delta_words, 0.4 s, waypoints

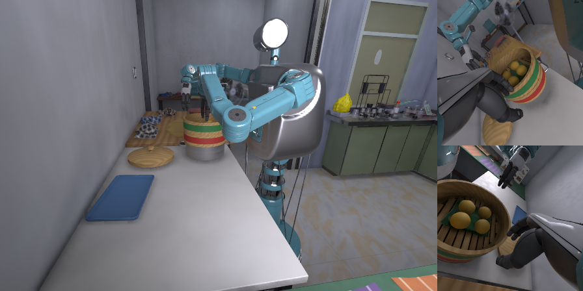R -174 235 1228, 1 100 0, -9 0 -100, 52, tips 15 13 125, 21 80 125, 4 81 125. L -52 232 986, 0 100 0, 19 0 -98, 45, tips 15 -17 124, 21 -77 126, 4 -77 125. Base. Camera 1274, 1 36 93, 100 -3 0

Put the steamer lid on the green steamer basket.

R left 113 down 21 near 84 cw 22t500500500i500499501m500500500 L left 5 down 2 near 83 ccw 2 close 1t500500501i500500500m500500500
